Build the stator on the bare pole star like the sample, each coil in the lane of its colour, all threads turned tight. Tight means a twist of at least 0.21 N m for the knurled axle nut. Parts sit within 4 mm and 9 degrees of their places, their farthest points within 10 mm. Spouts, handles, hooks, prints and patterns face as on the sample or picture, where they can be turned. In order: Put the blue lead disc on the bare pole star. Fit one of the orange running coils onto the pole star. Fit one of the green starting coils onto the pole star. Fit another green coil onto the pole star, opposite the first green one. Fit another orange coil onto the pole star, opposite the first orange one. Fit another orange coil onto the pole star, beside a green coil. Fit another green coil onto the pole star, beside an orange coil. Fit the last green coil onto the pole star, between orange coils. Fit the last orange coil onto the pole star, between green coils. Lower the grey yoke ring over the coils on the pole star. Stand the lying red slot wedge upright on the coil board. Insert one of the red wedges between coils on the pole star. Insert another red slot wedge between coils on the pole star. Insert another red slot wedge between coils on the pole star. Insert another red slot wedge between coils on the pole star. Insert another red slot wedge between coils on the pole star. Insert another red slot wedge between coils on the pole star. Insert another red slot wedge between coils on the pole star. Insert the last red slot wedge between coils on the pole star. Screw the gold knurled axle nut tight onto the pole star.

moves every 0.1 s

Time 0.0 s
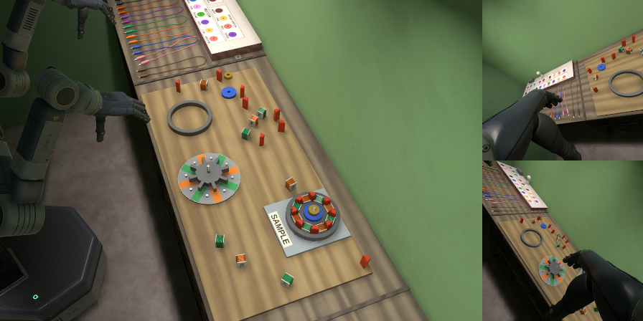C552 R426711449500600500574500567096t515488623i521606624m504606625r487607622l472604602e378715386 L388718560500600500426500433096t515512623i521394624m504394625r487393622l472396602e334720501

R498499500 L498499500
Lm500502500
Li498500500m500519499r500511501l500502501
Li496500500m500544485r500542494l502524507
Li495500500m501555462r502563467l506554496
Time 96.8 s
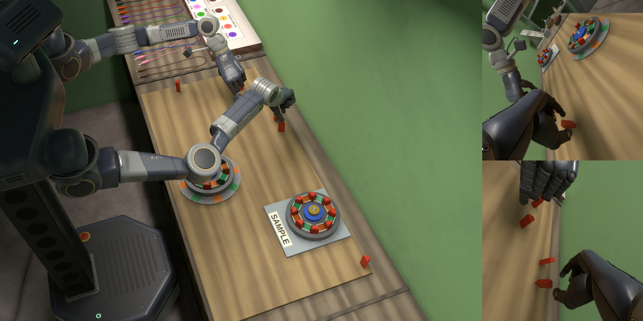C552 R538776522533594493517501598012t515528624i515567625m506543574r490540566l478539559e475731434 L497775553525596511460500591013t515473624i515433625m506457574r490460566l479461559e402741575

L514500552503491495500
L513500549503492495500
L510501538502494496500
L506500524502496498500
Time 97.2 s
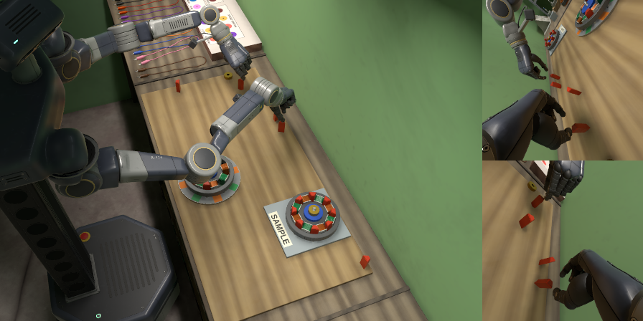C552 R538776522533594494517501599012t515528624i515567625m506543574r490540566l478539559e475731434 L502776573529594516450501587013t515473624i515433625m506457574r490460566l479461559e402739576

L503499510
hold
hold
L499499499
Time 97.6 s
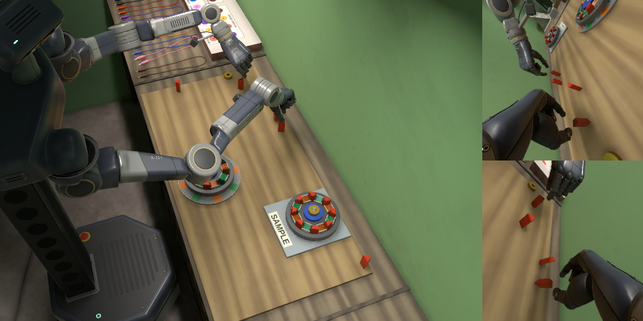C552 R538776522533594494517501599012t515528624i515567625m506543574r490540566l478539559e475731434 L503775574529594518449500586013t515473624i515433625m506457574r490460566l479461559e403738576

hold
hold
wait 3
R499502498
R498506498
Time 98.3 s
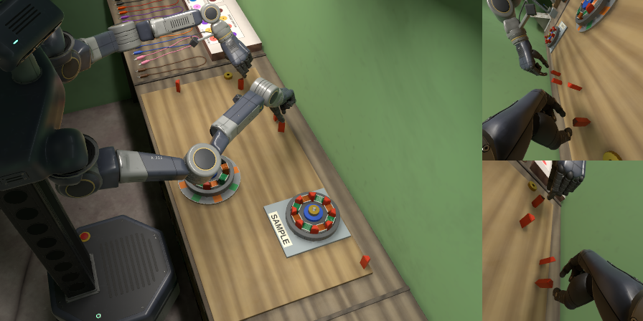C552 R538777521533594494517501599012t515528624i515567625m506543574r490540566l478539559e475732434 L503775574529594518449500586013t515473624i515433625m506457574r490460566l479461559e403738576

R498512498
R498516498
R499513498501500499500
R499508498e500502500
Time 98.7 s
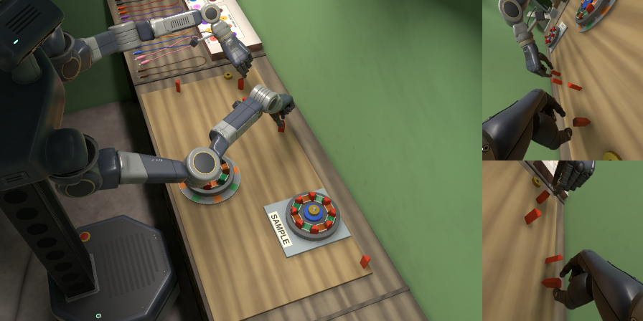C552 R538782521534594494517500599012t515528624i515567625m506543574r490540566l478539559e474735434 L503776574529594518449500586013t515473624i515433625m506457574r490460566l479461559e403738576

R499503498
R499500499
hold
hold
R499500499500501500500t500504500i500497500
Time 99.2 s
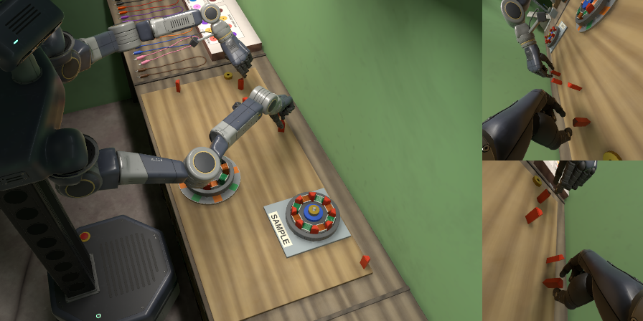C552 R538784521534594494517500599012t515528624i515567625m506543574r490540566l478539559e475735434 L503775574529594518449500586013t515473624i515433625m506457574r490460566l479461559e403738576

R499501499500501501500t500505500i500496500
Ri500496500
Rt500504500i500496500
Rt499504500i500496500
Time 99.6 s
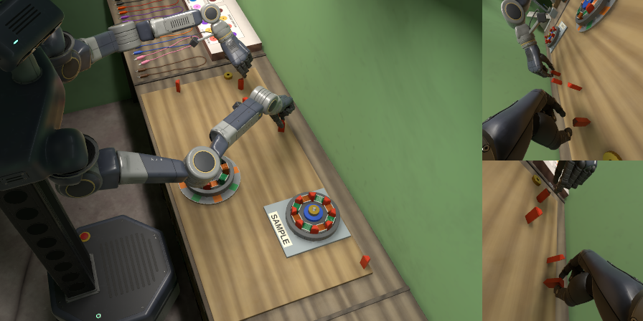C552 R538784521533594494518500598004t515533624i516562625m506543574r490540566l478539559e474735434 L503776574529594518449500586013t515473624i515433625m506457574r490460566l479461559e403738576

Rt499504500i500495500
Rt500501500i500499500
Rt501505498i501495498m500500499
Rt502510497i502491497m500500497r500500497l501500498
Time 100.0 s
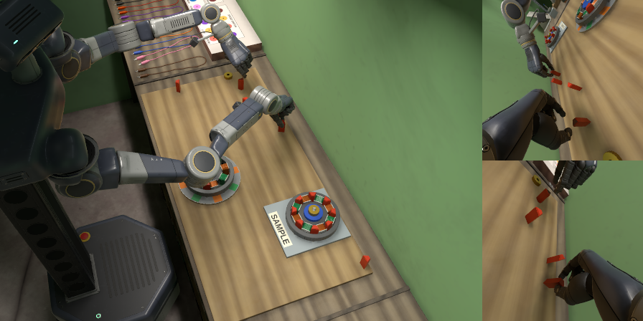C552 R538784521533594494518500598002t515535624i516560625m506543574r490540566l479539559e474735434 L503776574529594518449500586013t515473624i515433625m506457574r490460566l479461559e403738576

R499498498t502513496i502488496
R498495498t501512496m500500497r500500497l501501497
R496490496t501512496i501488496m500500497r500500497
R488484485500496500500m500500497r500500497l500500498
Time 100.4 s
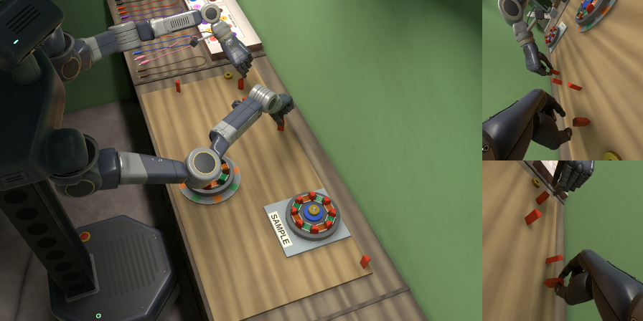C552 R536781520533594494517500599001t515536624i516560625m506544570r490540562l479540556e475734433 L503776575529594518449500586013t515473624i515433625m506457574r490460566l479461559e403738576

R479479472500492500500i502488496m500500497r500500497l500500498
R470480460500487500500e503509449
R463483453500482500500m500500497r500501497l500501498e498511444
R460486451500479501500e493512446
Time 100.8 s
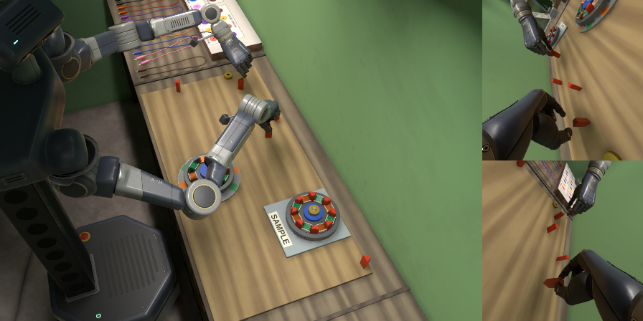C552 R523773503535594502495500600001t515536624i516560625m506544567r490540559l479540554e476738411 L503775574529594518449500586013t515473624i515433625m506457574r490460566l479461559e403738576

R460487451500477501500m500500497r500501498l500501498e489511451
R460490450500476501500
R460491450500476501500m500501498r500501498l500501498
R459493450499476501500
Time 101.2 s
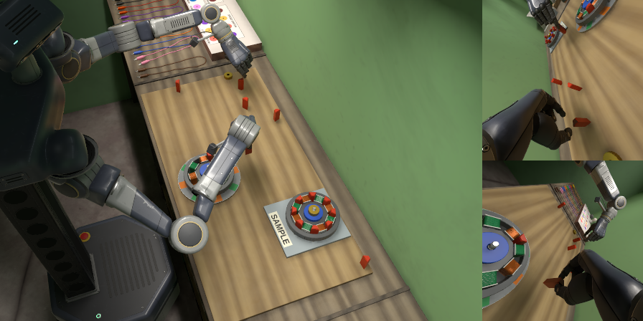C552 R505769481532594514460500592001t515536624i516560625m506544564r490541557l478541551e469744390 L503775574529594518449500586013t515473624i515433625m506457574r490460566l479461559e403738576

R459495450499477501500e479508465
R460497451500479501500m500500499r499502499e476508466
R463500454500482501500e475510471
R472505466500488501500e479510481
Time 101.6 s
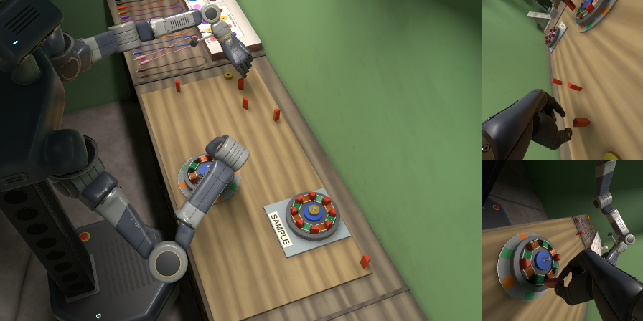C552 R489768461527594522436500577001t515536624i516560625m506545563r490543556l478542551e458749375 L503775574529594518449500586013t515473624i515433625m506457574r490460566l479461559e403738576

R483509480499493501500
R492507492
hold
R499500499
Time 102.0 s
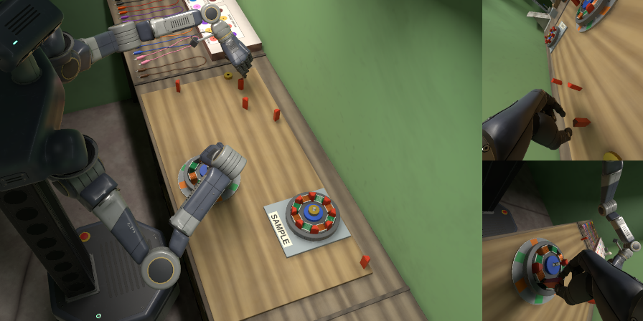C552 R486770458525594523433500574001t515536624i516560625m506545563r490543556l478542551e454751372 L503775574529594518449500586013t515473624i515433625m506457574r490460566l479461559e403738575

hold
hold
R500501500501499501500 L499503499
R501504500502498501500 L499507499
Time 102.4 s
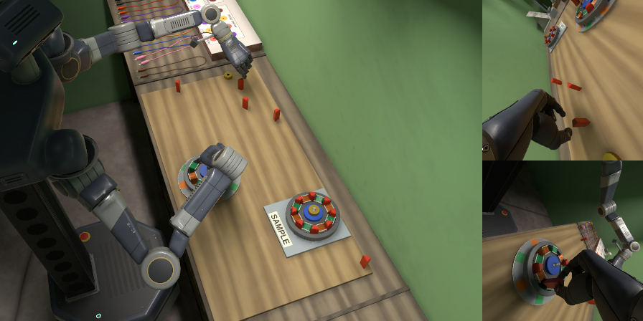C552 R487771458524594524432499573001t515536624i516560625m506545563r490543556l478542551e454751372 L503777574529594518449500586013t515473624i515433625m506457574r490460566l479461559e403738575

R501505499 L499513499499501500500
R500504499 L498517499
R499505500 L498514499500501500500
R499508500 L499508499
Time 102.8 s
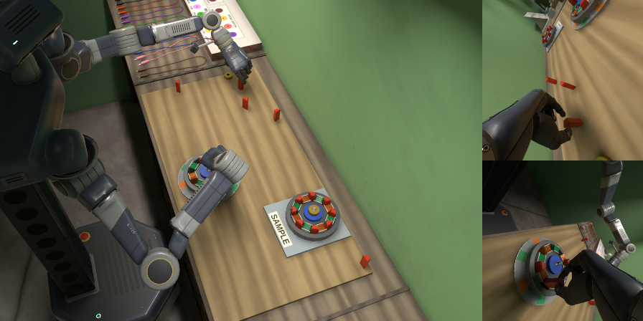C552 R487774458524594525432498573001t515536624i516560625m506545563r490543556l478542551e453753372 L503783574529594517451500587013t515473624i515433625m506457574r490460566l479461559e403741574

R499511500 L499504499
R499514500 Le500498501
R499514500 L499499500
R498512500
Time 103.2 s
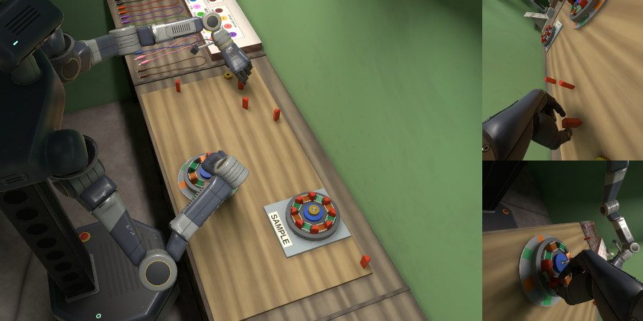C552 R487780458524594525432498573001t515536624i516560625m506545563r490543556l478542551e451756373 L503784574529594517451500587013t515473624i515433625m506457574r490460566l479461559e403741574

R498509500
R499505499
hold
hold
hold
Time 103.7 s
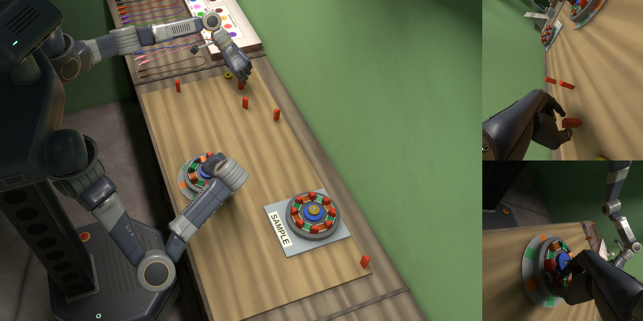C552 R487782458524594525432498573001t515536624i516560625m506545563r490543556l478542551e450757373 L503784574529594517451500587013t515473624i515433625m506457574r490460566l479461559e403741574

Rt501506498i501494498 L499500500500501499500t500496500i500504500
Rt501500500i500499500 L499501500500502499500
Rt500499500i500502500 Lt500496500i500504500
Rt500498500i500503500 Lt500497500i500505500
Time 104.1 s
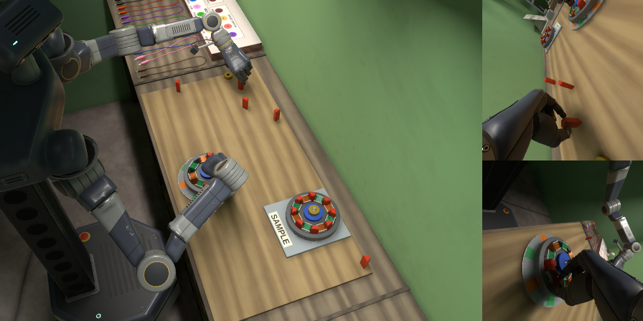C552 R487782458524594525432498573004t515534624i516561625m506545563r490543556l478542551e450757373 L503784574530594516452501588007t515469624i516437625m506457574r490460566l479461559e403741574

R499499500t500497500i500504500 Lt500497500
R499496500t500494500i499506500m500500502r500499502l500499501 Lt500497500i500505500
R500487499i499506500m500497504r501496503l501497503e506491499 Lt500496500i501505500
R503478496500502501500i499502500m500499507r500498506l500499504e509486497 Lt500498499i500504499
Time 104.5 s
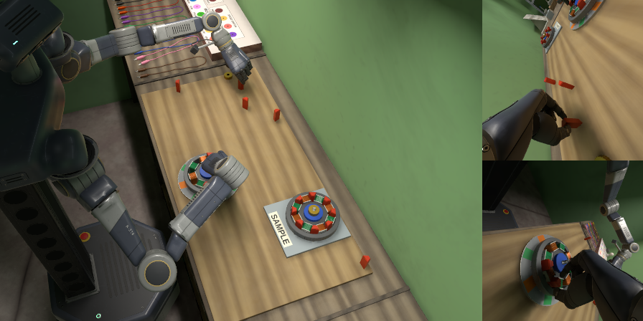C552 R487779458524594525432498573011t515529624i515566625m506544565r490541557l478540552e451756372 L503784574530594516452501588003t515467624i516441626m506457574r490460566l479461559e403741574

R511471489498514504500m500500504r500499504l500499503e508483493 Lt501493498i501508497m500500498r500500498l500499498
R519467482495527506500m500500503r500500503l500501504 L499499499t501488496i502512495m501500497r500500497l501500497
R522469479495533508500i500499500m500500502r500500502l501499504 L499495499l501500497
R522474479496535510500m500500502r500500502l501499504 L498490496t501486496i502511496m500500497r500500497l501500497
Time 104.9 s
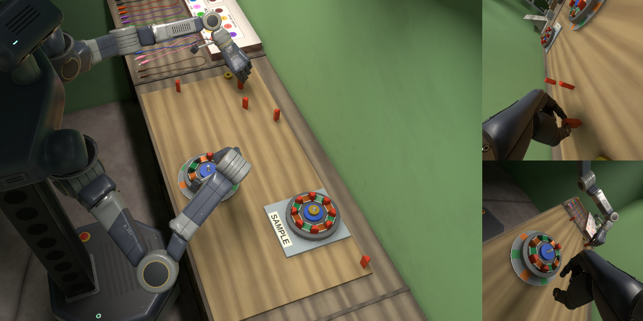C552 R496765449520598509467498594012t515528624i515567625m506543570r490540562l478539558e453748368 L503783574530594516452500588002t515467624i516443625m507457571r490460563l479461556e403741574

R522477479497536510500m500500502r500500502e502482490 L493483485m500500497r500500497
R522478479498536510500m500500502r500500502e501480489 L488478472500499500500m500500497r500500497l500500498
R522477477500536510500m500500502r500500502e501481491 L483478459500497500500t502487496m500500497r500500497l500500498
R522477477501534510500m500500502r500500502e502483493 L480480450500496500500
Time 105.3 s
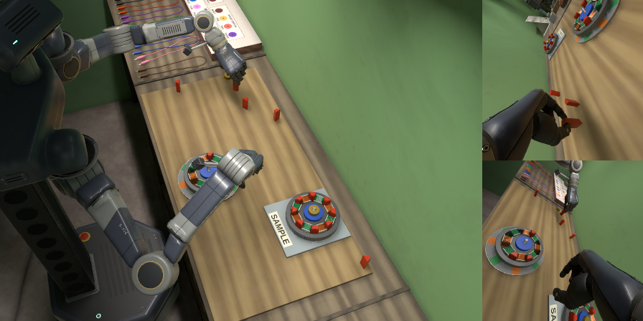C552 R506755439506600500522499598012t515528624i515567625m507543572r490540565l479539560e453740363 L497774559530594517450500586002t515466624i516442625m507456568r490460560l479461554e398741577

R519480480501526508500e503485495 L479482446500496500500m500500497r500499497l500499498
R514485486501516504500m500501502e502487496 L479484446500496500500
R507492493501508502500e501495499 L478486446499496500500m500500497
L478488445499496500500r499499499l500499499
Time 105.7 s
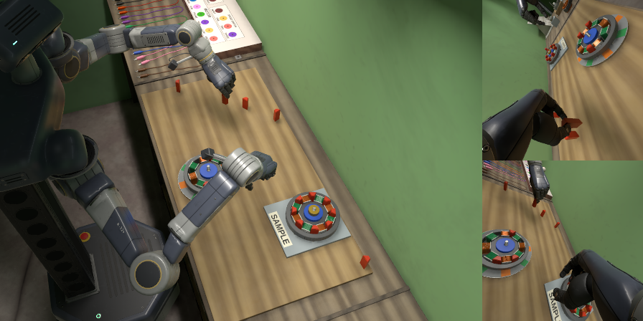C552 R511750434499600501542500591012t515528624i515567625m507543574r490540566l479539560e454735362 L488767535529594519444500583002t515466624i516442625m507456565r490459557l479460552e394742578

R499500500 L478490444500496501500
L478492444500495501500m500499498l500499499
L478494445499495500500r500499499e519496493
L478496445499495500500e524496490
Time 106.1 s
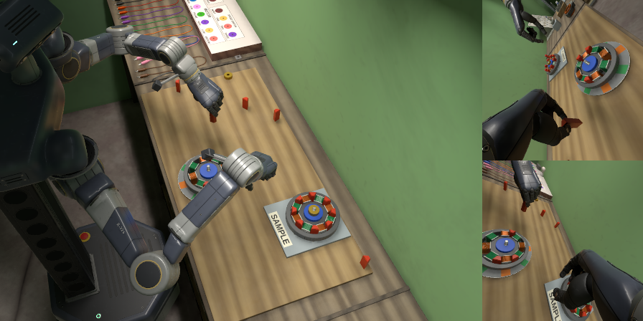C552 R511750434499600501542500591012t515528624i515567625m507543574r490540566l479539560e454735362 L479764511527594521438500579002t515466624i516442625m507455563r490458556l478459551e400741576

L477498445499496500500e530497483
L478500445499496500500e533498479
L478504446500496500500
L480508450500497500500
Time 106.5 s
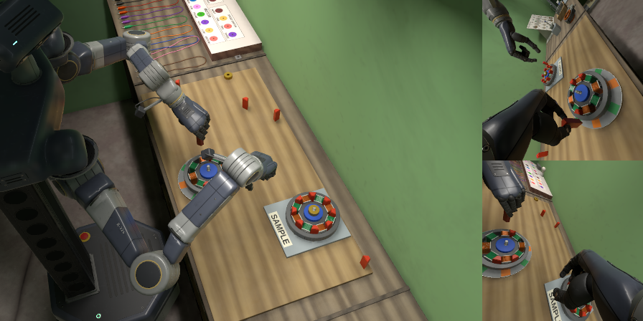C552 R511750434499600501542500591012t515528624i515567625m507543574r490540566l479539560e454735362 L470765486526594523434500575002t515466624i516442625m507455562r490458556l478459551e415740567

L486514466
L492516484499499500500
L496511496
hold
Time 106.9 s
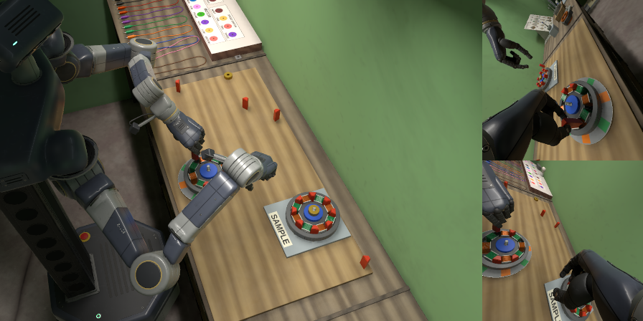C552 R511750434499600501542500591012t515528624i515567625m507543574r490540566l479539560e454735362 L467771479526594523433500574003t515466624i516442625m507455562r490458556l478459551e419744560

hold
L499499500
hold
hold
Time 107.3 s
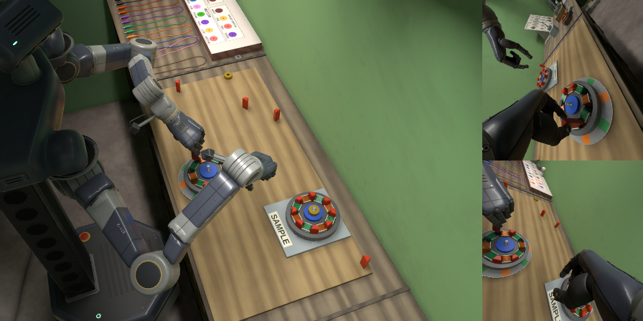C552 R511750434499600501542500591012t515528624i515567625m507543574r490540566l479539560e454735362 L467771479526594523433500574003t515466624i516442625m507455562r490458556l478459551e419744560

R498499501 L499499502
R498499502
hold
hold
hold
